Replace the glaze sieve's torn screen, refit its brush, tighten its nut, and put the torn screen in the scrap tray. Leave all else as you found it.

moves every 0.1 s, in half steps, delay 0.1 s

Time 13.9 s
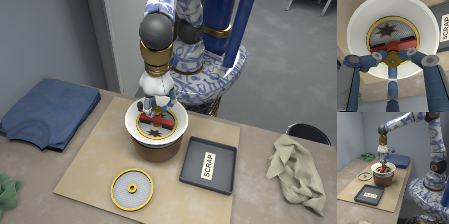C549 R499627361500600500558500418023t500481645i517509646m483509646e510537437

R498500499500382500500
R498500499500382500500
R498498499500382500500
R498498499500382500500
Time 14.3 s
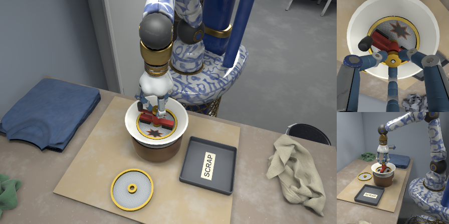C549 R499627361500600500600500492023t500481645i517509646m483510646e508538437

R500500500500380500500e471508504
R500500500500380500500
R500498500500382500500
R500500500500390500500
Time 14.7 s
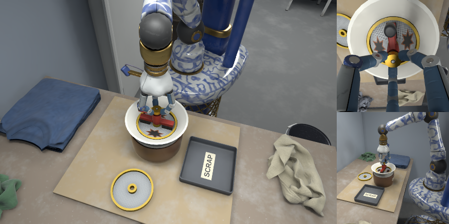C549 R499627361500600500570500571023t500481645i517510646m483510646e502539438

R500500500500430500500t500514493i481491490m521489488
R500498500500472500500
Rt500511494i484492492m518491490
Rt500509496i487494494m515493492
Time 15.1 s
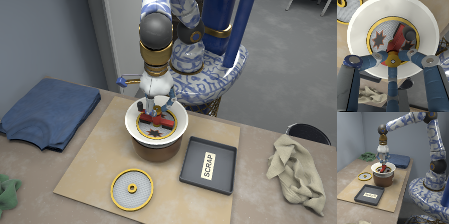C549 R499627360500600500534500594023t500481645i517510646m483510646e498541439

Rt500507497i490495496m512495495
Rt500502499i497498498m504498498
R500498500t500499500i500500499m500499500
R500496500t500499500i501501500m499500500
R500494500500502500500t500499500i501501500m499501500
R499494502500510500500t500498500i502501500m499501500
R500494503500522500500t500498500m499501500
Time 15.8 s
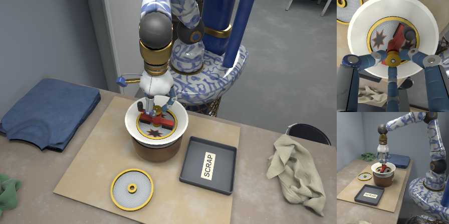C549 R499627360500600500535500594027t500479646i519511646m481510647e498540439

R502496501500544500500m499501499
R502498501500570500500m498501499
R502500501500596500500t500498500i501501500
R500500500500612500500m499501500
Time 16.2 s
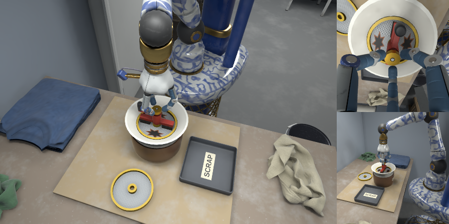C549 R499626361500600500563500578031t500477646i520512646m479512646e502539439

R500500500500618500500t500498501i501501501
R500500500500620500500
R502500501500622500500
R500498500500622500500
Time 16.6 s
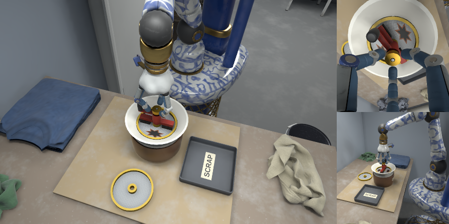C549 R499626361500600500600500504034t500475646i522513647m478512646e507538438

R501498498500620500500
R501500498500620500500
R500500500500622500500
R498500499500622500500
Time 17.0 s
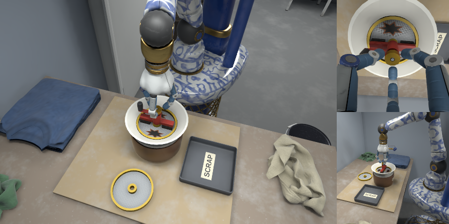C549 R499626361500600500574500433034t500475647i522513647m478513646e511537437

R498500499500620500500
R500500500500620500500
R500498500500620500500
R500498500500622500500
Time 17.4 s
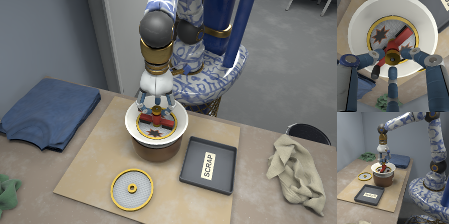C549 R499626361500600500484500401034t500475647i522513647m478513646e513537436

R500500500500622500500
R500500500499620502500
R498498499499620502500
R500498500500620500500
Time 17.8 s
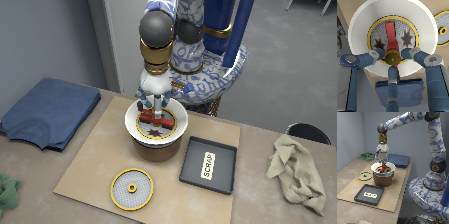C549 R499626360500600500413500451034t500475647i522513647m478513646e515537436

R499500502500620500500
R499500502499622502500
R500500500499622502500
R500500500500620500500
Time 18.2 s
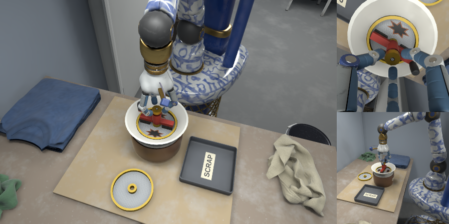C549 R499626361500600500407500536034t500475647i522513647m478513646e517536435

R500500500500620500500
R502500501500614500500e500500503
R502500501500582500500
R499500502500548500500
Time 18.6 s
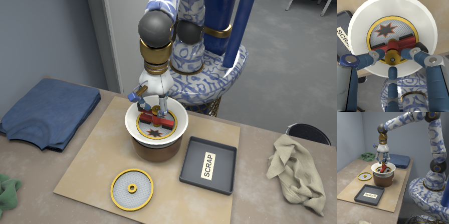C549 R499626361500600500467500595034t500475647i522513647m478513646e518536435

R500498500500528500500
R500498500499524502500
R500500500500524500500
R500500500500524500500
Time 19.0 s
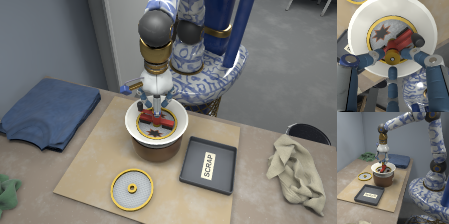C549 R499626361500600500495500600034t500475647i522513647m478513646e518536435

R500500500500524500500
R500500503500524500500e518500494
R500502503500524500500e538500485
R503500500500520500500e543500486
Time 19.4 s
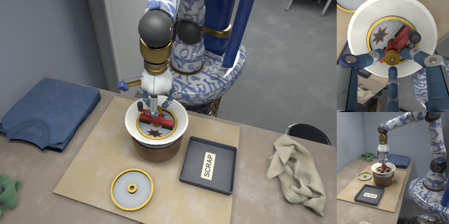C549 R499626361500600500511500599034t500475647i522513647m478513646e520536435

R501498498500512500500
R497498500
hold
hold
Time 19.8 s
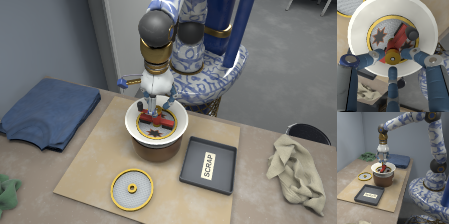C549 R499626361501600500523500597034t500475647i522513647m478513646e525536433

R500504500t500505500i495497500m503498501
R500506500
R500506500t500505500m504498500
R499504502500498500500t500502499i498498499m502499499
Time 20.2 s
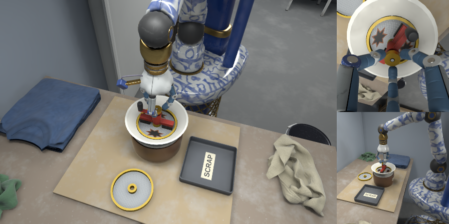C549 R499627361501600500523500597029t500478647i519511647m480512647e525536433

R499502502500490500500t500507497i492495496m508496496
R500500500500478500500t500512494i486492491m514492492
R500500500500454500500t500514493i484491491m516491491
R500500500500430500500t500511495i488493494m512493494
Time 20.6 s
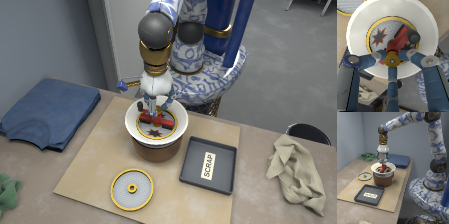C549 R499627361500600500516500599024t500479646i516509646m482510646e525537433

R502498501500406500500m512493494
R502498501500388500500t500512495i487492493m514492493
R502498501500380500500t500513494i484491491m516491491
R502498501500378500500t500515493i482490490m518490490
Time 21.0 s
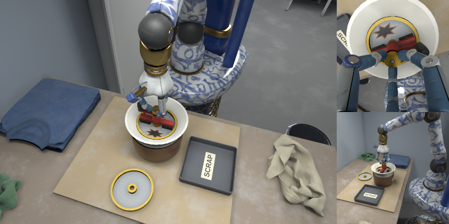C549 R499627360500600500453500588023t500480646i516509646m482510646e524537433

R502498501500378500500
R502498501500378500500
R502498501500378500500
R502498501500380500500
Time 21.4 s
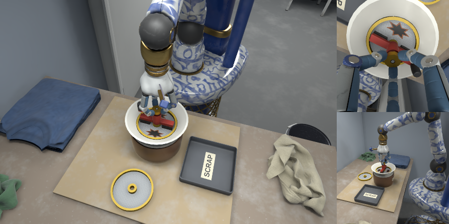C549 R499627360500600500402500519023t500480646i516509646m483510645e522536433

R500498503500378500500
R500498503501378498500
R500498503501380498500m517488490
R500498500500378500500
